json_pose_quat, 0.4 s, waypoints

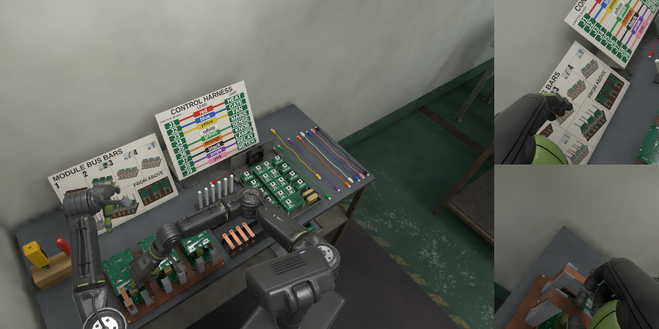R 478 125 124, 2 9 -100, 26 96 9, 3, tips 18 34 106, 19 58 108, 7 44 65, -10 42 58, -22 41 52. L 618 76 381, -1 0 -100, -70 71 0, 96, tips 15 22 118, 21 -115 119, 4 -115 120, -13 -116 116, -28 -113 96. Base. Camera -29 294 1339, 37 -51 -78, -77 -64 5
{"right": {"position": [0.478, 0.125, 0.124], "rotation": [0.004, 0.130, 0.990, 0.046], "gripper": 0.003, "thumb": [0.018, 0.034, 0.106], "index": [0.019, 0.058, 0.108], "middle": [0.007, 0.044, 0.065], "ring": [-0.010, 0.042, 0.058], "little": [-0.022, 0.041, 0.052]}, "left": {"position": [0.618, 0.076, 0.381], "rotation": [0.003, 0.378, -0.926, 0.000], "gripper": 0.096, "thumb": [0.015, 0.022, 0.118], "index": [0.021, -0.115, 0.119], "middle": [0.004, -0.115, 0.120], "ring": [-0.013, -0.116, 0.116], "little": [-0.028, -0.113, 0.096]}, "base": [0.000, 0.000, 0.000]}

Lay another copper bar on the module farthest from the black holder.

{"right": {"position": [0.485, 0.145, 0.121], "rotation": [0.007, 0.131, 0.990, 0.049], "gripper": 0.000, "thumb": [0.017, 0.036, 0.105], "index": [0.019, 0.054, 0.106], "middle": [0.007, 0.044, 0.064], "ring": [-0.010, 0.041, 0.058], "little": [-0.021, 0.041, 0.053]}, "left": {"rotation": [0.003, 0.378, -0.926, -0.001], "middle": [0.004, -0.115, 0.121]}}
